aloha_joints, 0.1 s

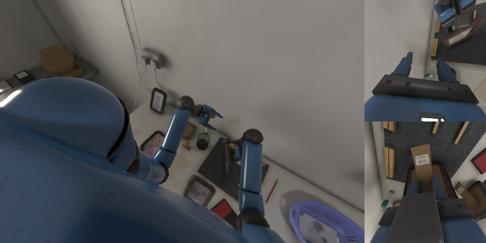R joints -25 20 87 3 -107 86, 500 -5 997, -3 5 -100, -87 -50 0, 36. L joints 12 7 118 41 -95 82, 539 163 1140, 48 -57 -67, -82 -1 -58, 62. Torso joints 830. Base. Camera 88 45 1746, 46 36 -81, 61 -79 0
[0.211, 0.115, 2.064, 0.724, -1.665, 1.440, 0.66, -0.437, 0.341, 1.520, 0.059, -1.866, 1.500, 0.38, 0.830, 0.000, 0.000, 0.000]

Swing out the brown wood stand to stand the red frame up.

[0.211, 0.115, 2.064, 0.723, -1.665, 1.440, 0.66, -0.327, 0.360, 1.472, 0.185, -1.864, 1.423, 0.29, 0.830, 0.000, 0.000, 0.000]
